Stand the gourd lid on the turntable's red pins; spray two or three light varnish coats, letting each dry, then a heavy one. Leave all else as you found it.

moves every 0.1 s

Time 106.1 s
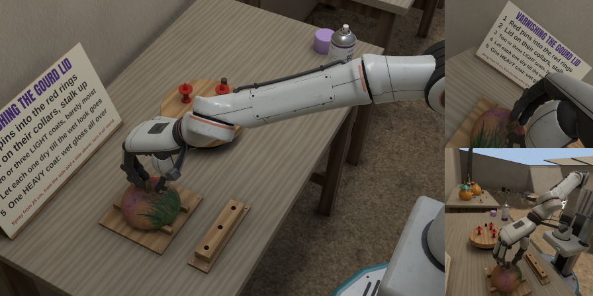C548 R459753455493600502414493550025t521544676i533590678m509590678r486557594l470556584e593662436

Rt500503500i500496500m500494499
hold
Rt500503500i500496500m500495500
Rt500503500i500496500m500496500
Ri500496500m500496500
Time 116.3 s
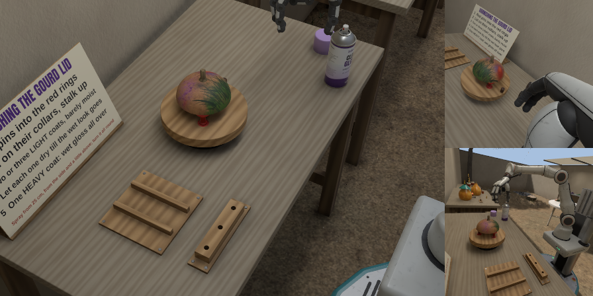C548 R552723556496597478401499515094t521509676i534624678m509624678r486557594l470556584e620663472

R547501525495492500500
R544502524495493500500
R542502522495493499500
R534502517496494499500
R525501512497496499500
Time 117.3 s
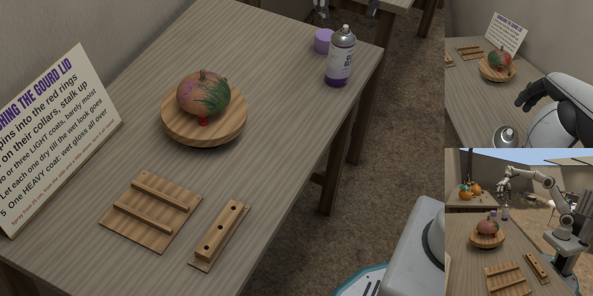C548 R578723570500595469400500500094t521509676i534624678m509624678r486557594l470556584e625676493

hold
hold
R500499498
R499499497
hold
R500499498
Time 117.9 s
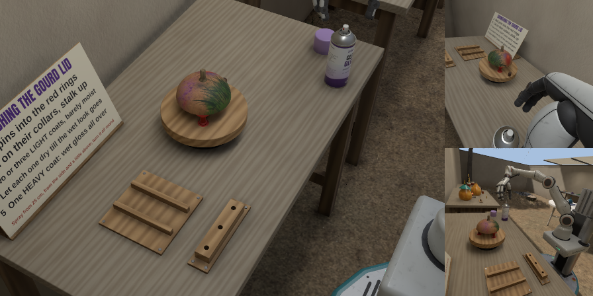C548 R578723569500595469400500500094t521509676i534624678m509624678r486557594l470556584e624676493

hold
hold
R501509498
R501519497
R501527497
R501531497
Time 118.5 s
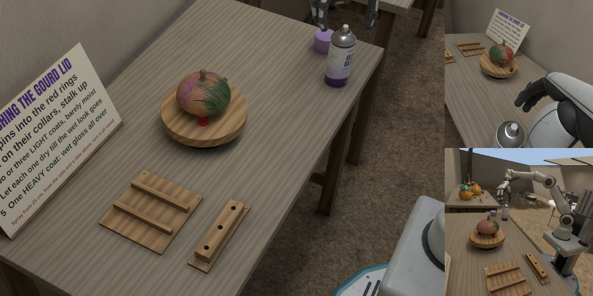C548 R578733569500595469400500500094t521509676i534624678m509624678r486557594l470556584e625675492

R501532497
R501530498
R500525499
R500520499t500505500i500498500m500497500
R500509499t500507500i500496500m500495500
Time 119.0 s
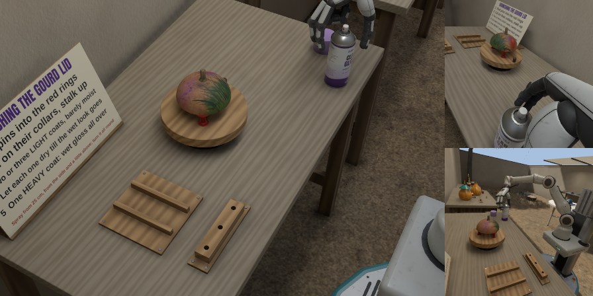C548 R578747569500595469400500500090t521511676i534623678m509623678r486557594l470556584e625675492

Rm500495500
Rt500505500i500496500m500495500
Rt500504500i500496500m500495500
Rt500504500i500496500m500495500
Rt500504500i500495500m500495500
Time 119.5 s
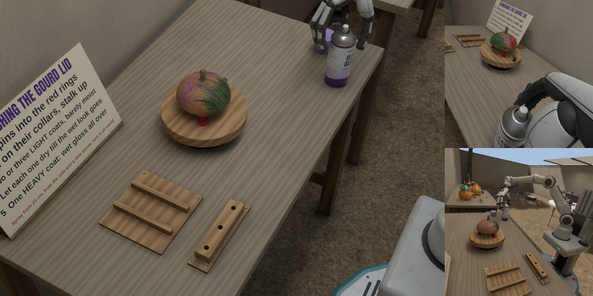C548 R578747569500595469400500500075t522519676i534617678m509614678r486557594l470556584e625675492

Rt500504500i500495500m500495500
Ri500495500m500495500
Rt500504500i500495500m500495500
Ri500495500m500495500
Rt500504500i500494500m500495500
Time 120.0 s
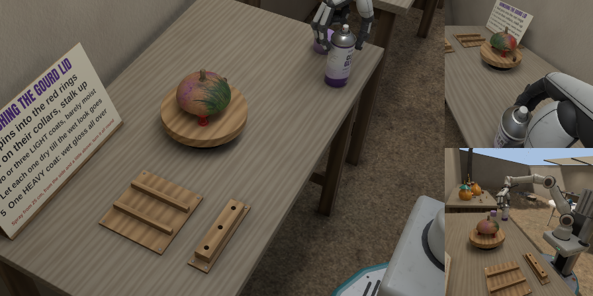C548 R578747569500595469400500500063t522524676i534608678m509607678r486557594l470556584e625675492

Rt500504500i500494500m500500501
Rt500499500i500499500m500501500
Rt500511499i499494499m500494499r500501498l500500499
Rt501523496i498488498m500488497r500500496l501500496
Rt502532493i498484496m500484495r500500496
Ri498484497r500500496l501501496
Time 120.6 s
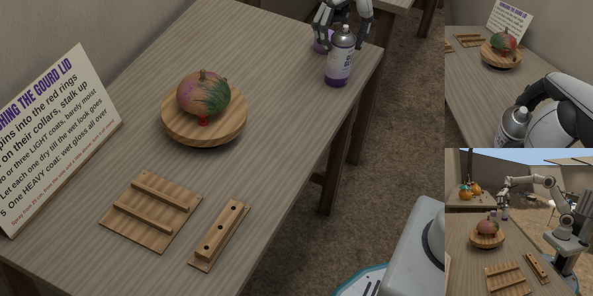C548 R578747569500595469400500500058t522526676i534605678m509605678r486557590l470556581e625675492

Rt502532493i498483497m499484496r500500496l501501496
Rr500501496
Rr500501496l500501497
Rr500501496l500501497
R499493498
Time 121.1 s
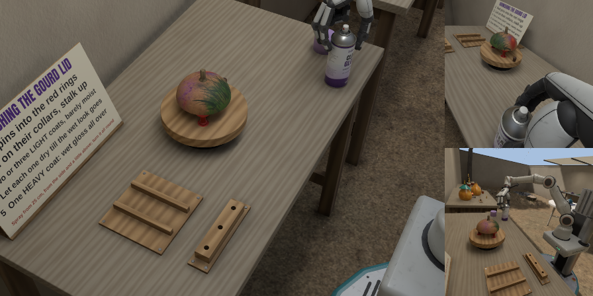C548 R578747569500595469400500500057t521526677i534605678m508605678r486558584l470558576e625675492

R497484497500501500500r499501496l500501497
R485482492500504500500
R470488484500508499500
R459494479500511499500r500502499l500501499
R458496478501511500500
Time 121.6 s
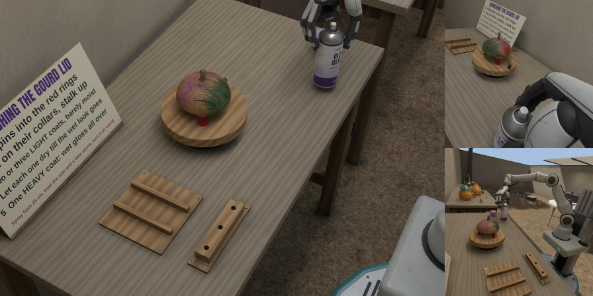C548 R567742563498595469401501510057t521526677i533605678m508605678r486559580l469559573e622670485

R467500483501509501500
R480505489501506501500r499502499
R492506495
R498502497
hold
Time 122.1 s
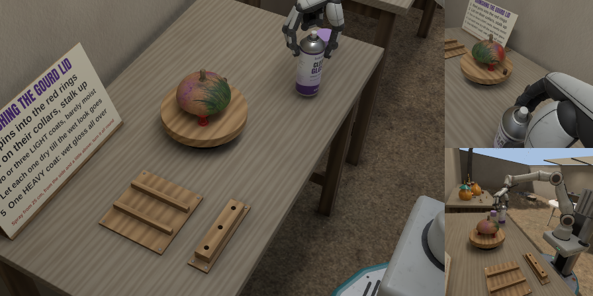C548 R557744558494595470402500520057t521526677i533605678m508605678r485561579l469560572e620666478

hold
hold
R500499499
R500502499
R501504499
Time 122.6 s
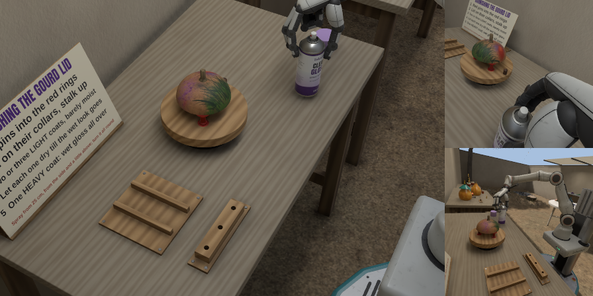C548 R556745558494595470402500519057t521526677i533605678m508605678r485561579l469560572e620666478

R501504500
R501503500
R500503499
R500503499
R501498499
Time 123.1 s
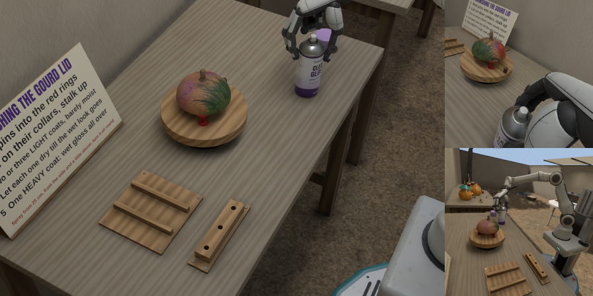C548 R557747558494595470402500520057t521526677i533605678m508604678r485561579l469560572e620666479

hold
R500498499
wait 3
R500499499t501522496i499489498m500490497
Rt500505500i500497500m500498500
Rt500499500i500501500m500501500
Rt500499500i500502500m500501500
Rt500499500i500502500m500502500
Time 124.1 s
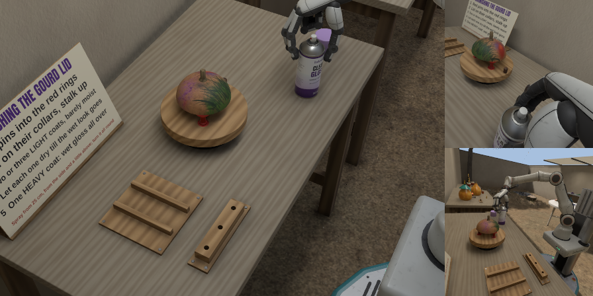C548 R556747558494595470402500520062t521523677i534607678m508606678r485561579l469560572e620666479

Rt500499500i500502500m500503500
Rt500495500i500507500m500507500r500499502l500499502
Rt500492500i500508500m500508500r501495505l501497507
Rt500495500r500499507l501498505
Rt500499500r500499505l501498507
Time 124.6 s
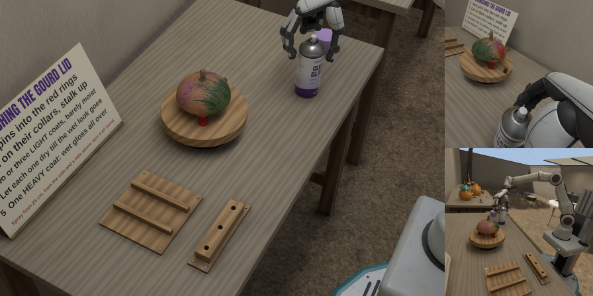C548 R556747558494595470402500520077t521516677i534615678m508615678r486558584l469557578e620666479

Rr500500503l500500504
Rr500500503
Rr500500503l501500502
Rr500500503l501500502
Rr500500503
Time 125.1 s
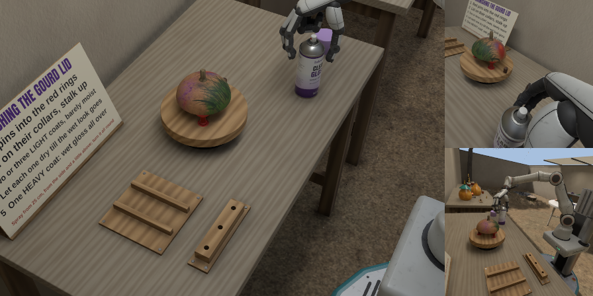C548 R556747558494595470402500520077t521517677i534615678m508615678r486558590l469557583e620666479

R501496499t500496500i500504500m501504500r500500503l501499501
R501485499t500491500i500509500m501509500
R501471499r500499502l501499501
R502459499
R506453499501500498500
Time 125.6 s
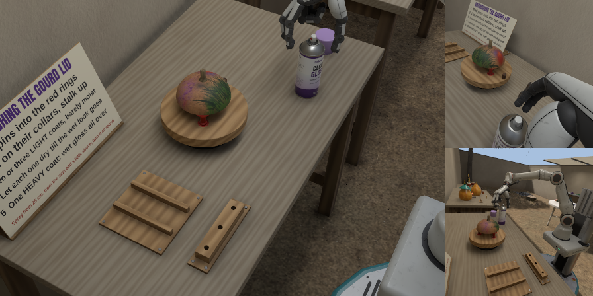C548 R557736558494595470402500520093t521509677i534624678m509624678r486557593l470556584e621665477

R516458499505499493500
R525466498509498488500
R530470497511497486500
R530472497511497486500
R528474498511497486500
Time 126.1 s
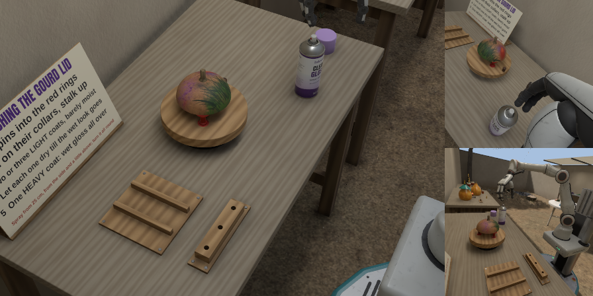C548 R571718559513598486403516518094t521509677i534624678m509624678r486557594l470556584e623661468

R524481498509497487500
R516498498505498492500
R508511499502499497500
R503510499
R501502499
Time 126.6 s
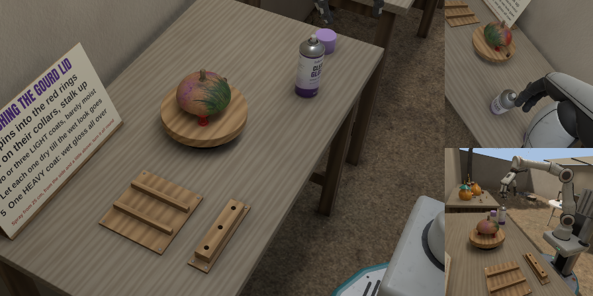C548 R579716559525597495405525518094t521509677i534624678m509624678r486557594l470556584e624659463

hold
hold
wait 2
Rt512506501i500508499m500503500
Rt552534496i501527495m499518500r500496511l500499504
Rt576570476i503559477m499549496r496521558l498502527
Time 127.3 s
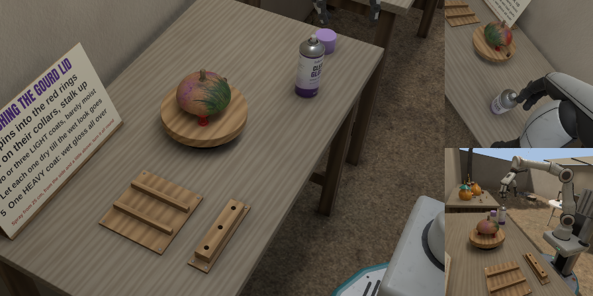C548 R579716559525597495405526518091t557527677i535643676m509636679r486554602l470555588e623659463

Rt563597450i503560470m498574479r489589575l487540560
Rt511602435i502542472m498563473r490638537l475602544
Rt480573450i501518484m498536478r494617491l476608509
Rt483533475i501509491m499513489r500556474l483569480
Rt488509496i501502499m499499501r500513490
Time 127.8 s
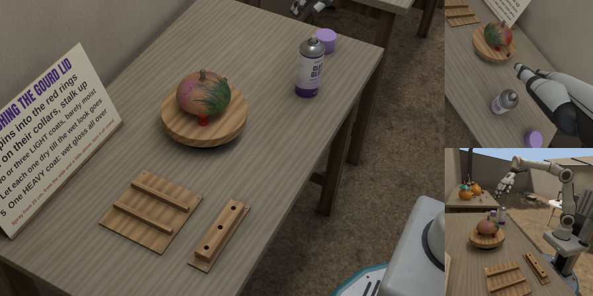C548 R579716559525597495405526518040t586645605i538700642m506711651r476696648l443666629e623659463

Rt494493511i502488512m500449526r501480513l498498501
Rt487483521i503476520m500374511r505408521l506455520
Rt477474523i503466524m501357447r509363473l521400501
Rt470474520i502472517m502409417r509390424l526397452
R500499499500500500500t476484507i500482509m501473438r505452424l512438432
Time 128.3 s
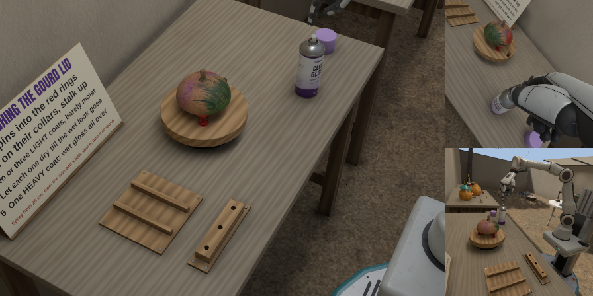C548 R579716559525597495405526518000t554616635i542662670m508557605r486552608l462554609e623659463

Rt489493500i499490504l508487452
Rt496497498m500500491r500500491l503502484
Rt499497501i500498501r500502493l501501495
R501502499t499498501r500502494
R501505499
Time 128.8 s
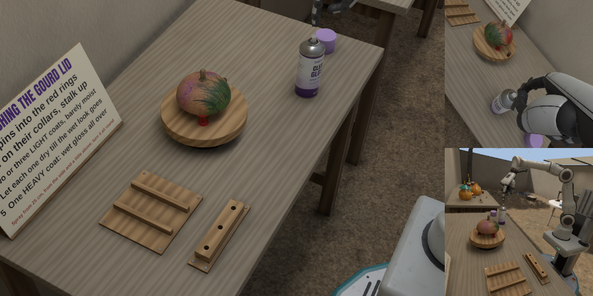C548 R579717559525597495405526517000t546611634i541656672m508557591r486553584l469553578e623659463

R501507499
R501508499
R501508499
R501507499
R502513499
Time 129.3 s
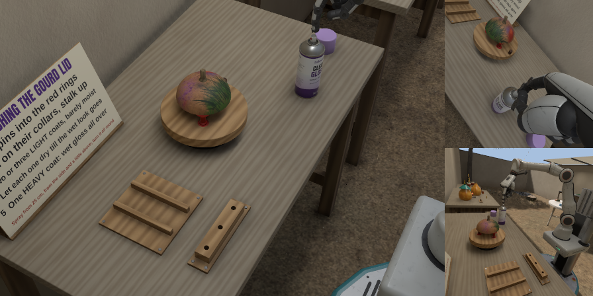C548 R579721559525597495405526518000t546611634i541656672m508557591r486553584l469553577e624658463

R504522499
R504518500
R503512500
hold
R501509499
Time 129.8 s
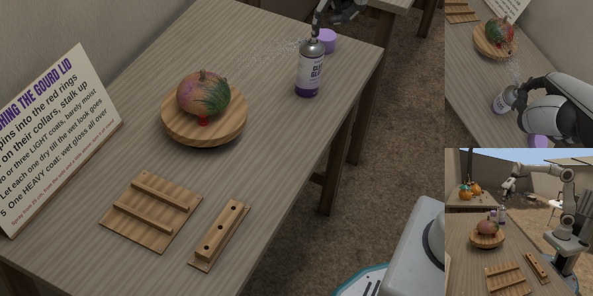C548 R580725559521598495404521518000t546611634i542657672m508557591r486553584l469553577e625658462

Ri498499501
hold
R499499500
R497487499
R493481495
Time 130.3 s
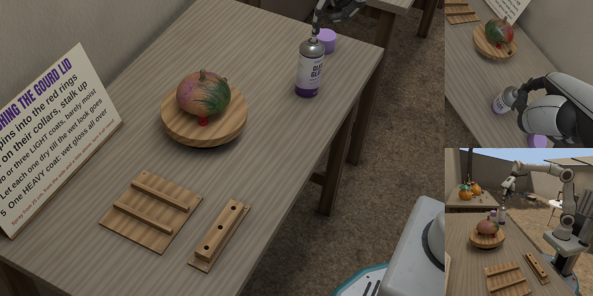C548 R579722558523597495404523518000t546611634i540656673m508557591r486553584l469553577e624658462

R489478489
R482485477i501500500
R474495466
R469504458
R468509456
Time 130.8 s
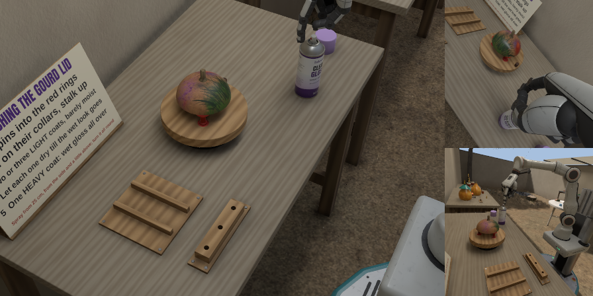C548 R566719543526597495405526518000t546611634i541656673m508557591r486553584l469553577e624656453

R469514456500500500500
R470517457
R471518458
R471518459
R471518459
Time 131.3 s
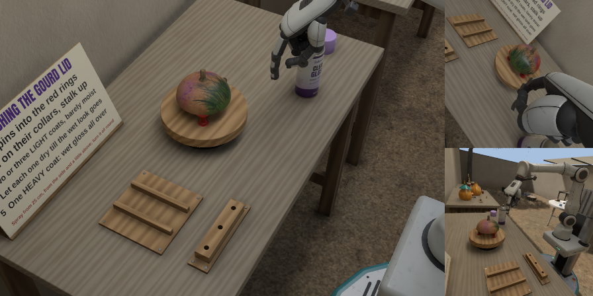C548 R550729520527596496405527518000t546611634i541656673m508557591r486553584l469553577e627654441

R471518458
R469522463
R466526472
R467529485
R471530495
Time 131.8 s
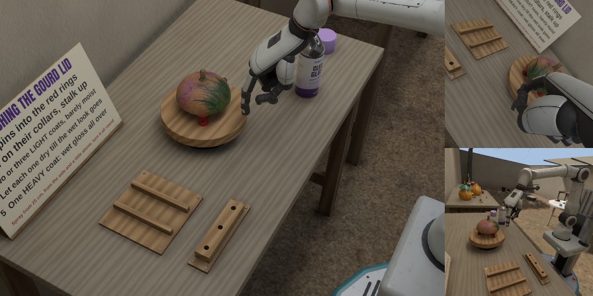C548 R532742505527596495405527517000t546611634i541656673m508557591r486553584l469553577e625654440

R481527503
R491524506
R502518512
R510511521
R513504534
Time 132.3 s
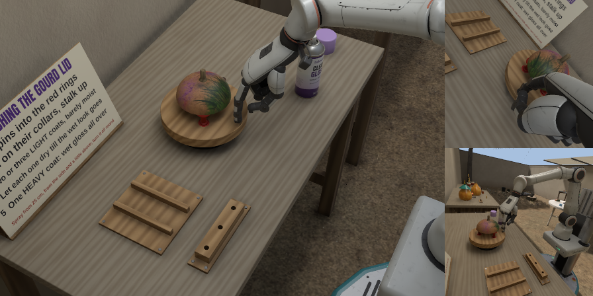C548 R530752512525597495405526517000t546611634i542656673m508557591r486553584l469553577e619655446

R513502545
R505502552
R494501553i499500500
R490492550
R494479544i499499500
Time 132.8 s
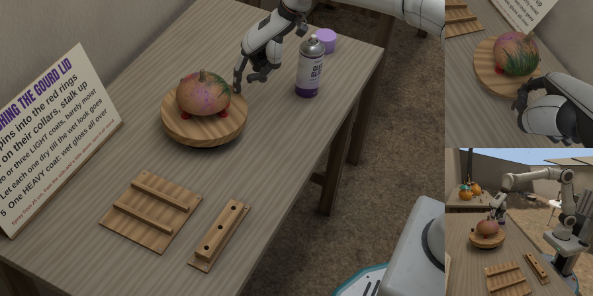C548 R529750538525597494405526517000t546611634i541656672m508557591r486553584l469553577e610660461

R504466537
R516460528
R529460519
R539465512
R545468508
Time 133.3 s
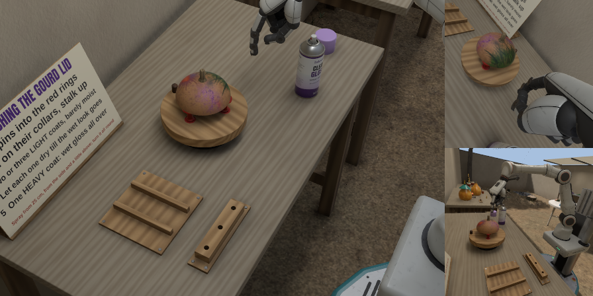C548 R543730551525597495405525518000t546611634i541656672m508557591r486553584l469553577e612661465

R547470506
R546471505
R547471505
R548479508
R548492512
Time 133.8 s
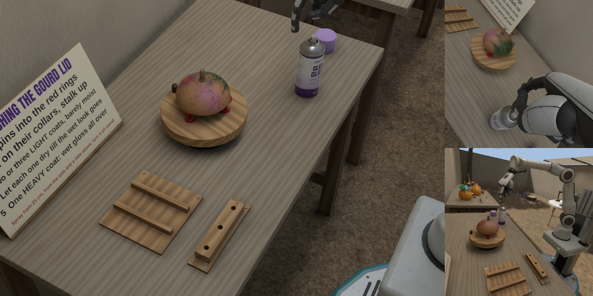C548 R568717555525597496405525518000t546611634i541656672m508557591r486553584l469553577e621658461

R540502513
R529505510
R516505506
R506503502
hold
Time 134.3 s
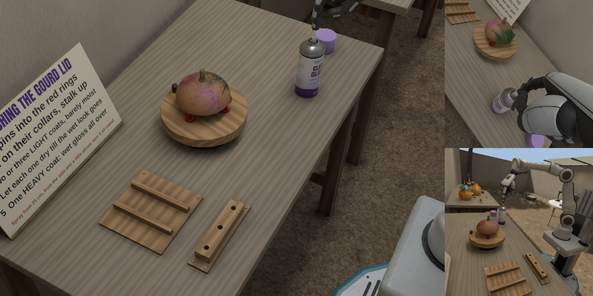C548 R579719559525597495405526518000t546611634i541656672m508557591r486553584l469553577e624658463

hold
R500503499
R501509499
R503518499
R505523499
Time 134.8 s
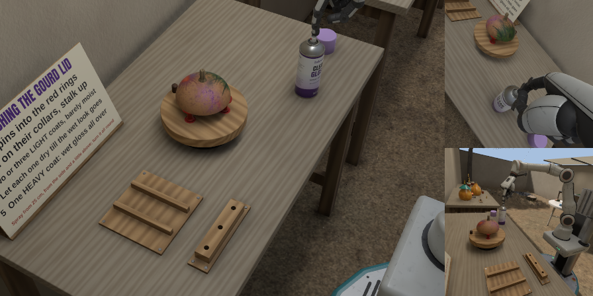C548 R579724559525597495405526518000t546611634i541656672m508557591r486553584l469553577e624658462

R504516499
hold
hold
hold
hold
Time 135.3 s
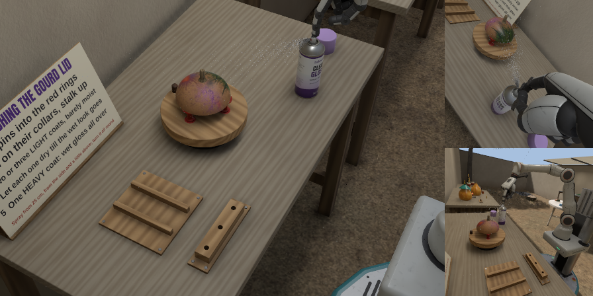C548 R580725559521598496404521518000t546611634i541656672m508557591r486553584l469553577e625658461

R500507500i500499501
R498496500
R496484498
R492480493
R488479486
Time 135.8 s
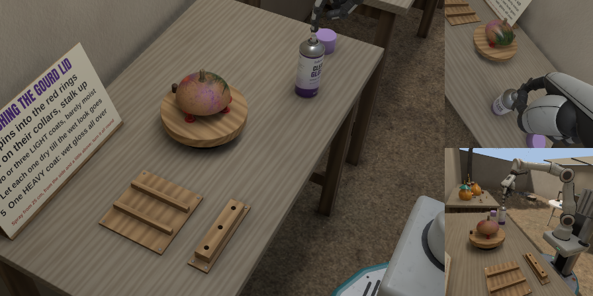C548 R577719557525597495405525518000t546611634i541655673m508557591r486553584l469553577e624658462

R480488474
R473497464
R469505457
R469510456
R469515457
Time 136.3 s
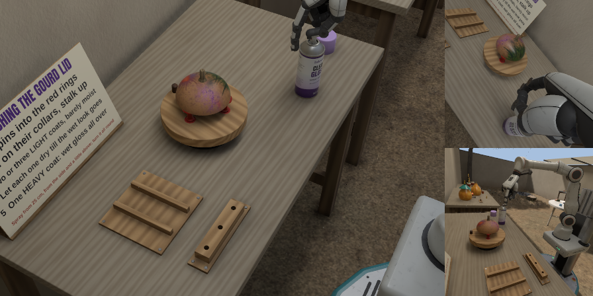C548 R562721537526596496405527518000t546611634i541655673m508557591r486553584l469553577e625655449

R470517458
R471518458
R471518458
R471518459
R471519460
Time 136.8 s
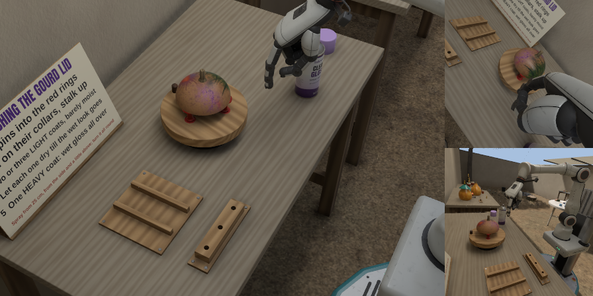C548 R546731515527596496405527518000t546611634i541655673m508557591r486553584l469553577e628653439

R469522465
R467526473
R468529486
R472529497
R482527503
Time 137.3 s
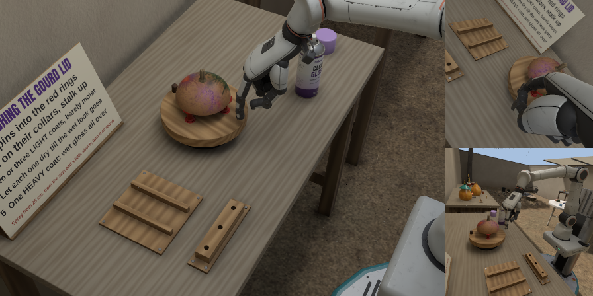C548 R529746505527596495405527517000t546611634i541655673m508557591r486553584l469553577e623654442

R492523507
R503516513
R509511520
R513506533
R512502545i499500499
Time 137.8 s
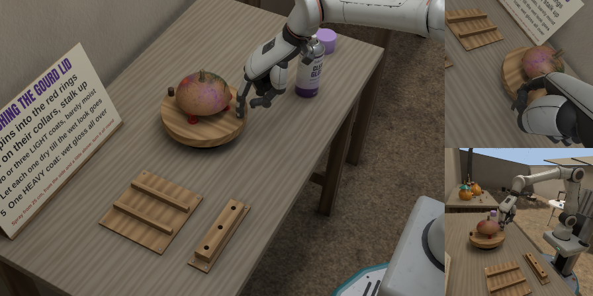C548 R532752517525597495405525517000t546611634i541655673m508557591r486553584l469553577e618655447

R504501551i499501499
R494501552
R483498550
R478493545
R486479539
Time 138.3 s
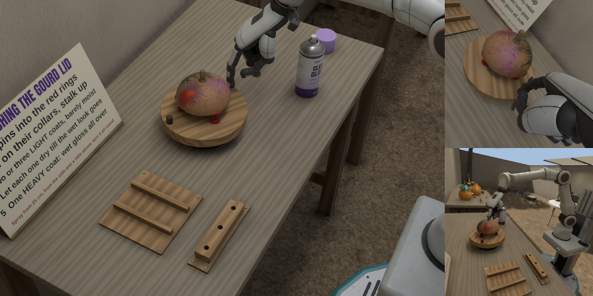C548 R525750543526596494405526517000t546611634i541657672m508557591r486553584l469553577e606663465

R500464534
R517457525
R529462516
R539467509
R546471504
